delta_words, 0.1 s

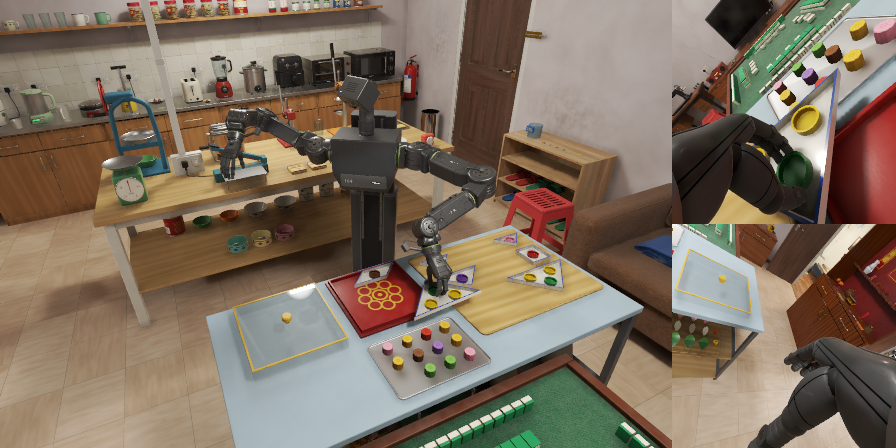R -403 601 1453, 0 100 0, -27 0 -96, 81, tips 13 -10 103, 18 89 104, 3 90 105, -11 90 102, -24 88 86. L 286 868 1042, 0 100 0, -40 0 92, 33, tips 12 -14 104, 20 -61 105, 5 -60 105, -8 -36 47, -17 -32 45. Base. Camera 934, -2 50 86, 100 4 0

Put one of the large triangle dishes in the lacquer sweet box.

R right 0 tipaway 0 L left 74 near 1 tipaway 0 close 14t502473492i498514497m500513495r500500500l500500500 B500500500
